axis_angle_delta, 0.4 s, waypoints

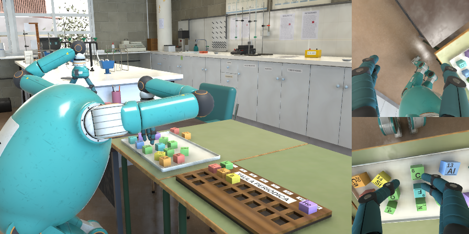R 361 9 831, 1 -1 -100, 15 99 -1, 45, tips 0 -31 145, 12 31 146, -12 31 146. L 221 462 978, -1 1 -100, 69 -72 -1, 126, tips 0 75 145, 12 -74 147, -12 -74 147. Base. Camera -267 -1229 1251, 51 83 -23, 85 -53 -2

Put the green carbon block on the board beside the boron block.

right position: -0.3 2.0 -0.5; rotation: 0.15 -0.10 0.98 4.1; gripper: 4.5; thumb: 0.0 0.0 0.0; index: 0.0 0.0 0.0; middle: 0.0 0.0 0.0
left position: 0.0 -0.1 0.0; rotation: -0.54 -0.83 -0.12 0.1
